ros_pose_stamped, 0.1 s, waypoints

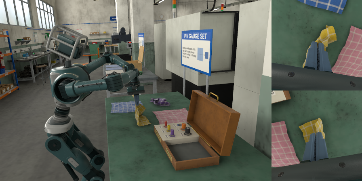R 465 -112 178, 8 1 -100, -100 -3 -8, 1. L 467 126 178, 8 1 -100, 100 1 8, 2. Base. Camera 286 -1464 634, 12 96 -26, 99 -14 -5
right_pose: {position: {x: 0.4653, y: -0.1119, z: 0.1781}, orientation: {x: -0.718, y: 0.695, z: -0.025, w: 0.028}}
right_gripper: {position: 0.0014}
left_pose: {position: {x: 0.4673, y: 0.1257, z: 0.1785}, orientation: {x: 0.703, y: 0.710, z: 0.031, w: 0.027}}
left_gripper: {position: 0.0023}
base: {forward: 0.0000, left: 0.0000, turn_left: 0.000}

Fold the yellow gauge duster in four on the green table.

right_pose: {position: {x: 0.4434, y: -0.1135, z: 0.1533}, orientation: {x: -0.717, y: 0.695, z: -0.033, w: 0.038}}
right_gripper: {position: 0.0000}
left_pose: {position: {x: 0.4452, y: 0.1255, z: 0.1533}, orientation: {x: 0.702, y: 0.710, z: 0.042, w: 0.034}}
left_gripper: {position: 0.0004}
base: {forward: -0.0002, left: 0.0006, turn_left: 0.000}
